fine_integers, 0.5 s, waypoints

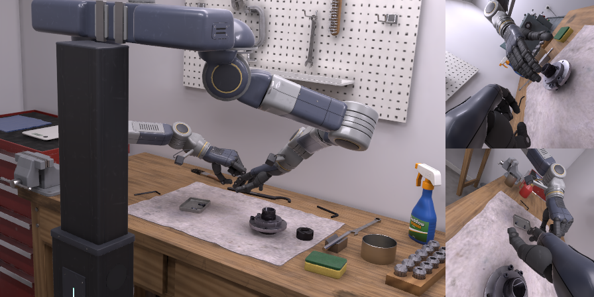R 416 -103 101, 0 8 -100, 10 99 8, 35, tips 69 85 86, 23 135 104, 4 134 118, -17 113 118, -34 81 106. L 503 38 101, 40 -32 -86, -15 90 -40, 9, tips 18 -30 106, 18 -64 108, 6 -44 74, -10 -40 66, -21 -39 60. Base. Camera -932 -956 677, 78 57 -26, 60 -80 4
41617,-10320,10134,-1591,-31337,-1279,3451,6903,8513,8637,2300,13546,10421,388,13380,11788,-1696,11283,11827,-3440,8138,10593,50252,3837,10114,-3182,26989,-5281,859,1807,-3014,10605,1781,-6369,10760,623,-4377,7436,-994,-3992,6592,-2104,-3887,5974,0,0,0

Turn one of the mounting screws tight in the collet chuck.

41619,-10326,10199,-1806,-31423,-1317,0,4883,7325,8782,1635,7072,12740,452,6298,10813,-1365,7079,11117,-3419,7675,10080,50184,3821,10140,-3184,26988,-5286,850,1823,-3085,10606,1777,-6351,10748,617,-4309,7374,-1000,-4016,6506,-2172,-3909,5937,-39,0,-2
